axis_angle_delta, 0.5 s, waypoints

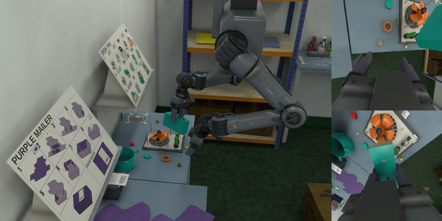R 275 16 180, 15 23 -96, -60 -75 -27, 47. L 184 184 138, 35 -31 -88, -19 -95 26, 82. Base. Camera 101 1527 1134, 13 -85 -51, -99 -15 0

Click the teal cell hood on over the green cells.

right position: 0.1 -1.2 0.5; rotation: -0.14 0.34 -0.93 20.4; gripper: 4.1
left position: -1.6 1.7 -0.3; rotation: 0.90 0.39 -0.22 15.2
base: 0.0 0.0 0.0
